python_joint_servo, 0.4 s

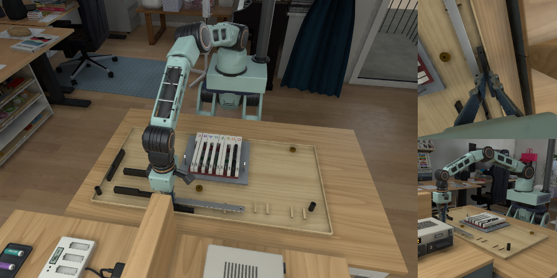R joints 20 67 18 52 -19 63 -92, 682 -136 47, 0 0 -100, 100 -3 0, 10. Torso joints 320. Base. Camera 1150 57 779, -73 -10 -68, -14 99 0
arm.servo_j([0.344, 1.167, 0.322, 0.915, -0.330, 1.107, -1.602])
arm.gripper.move(0.010)
torso.move(0.320)
base.move(0.000, 0.000, 0.000)

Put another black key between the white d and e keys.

arm.servo_j([0.346, 1.148, 0.324, 0.929, -0.329, 1.112, -1.600])
arm.gripper.move(0.000)
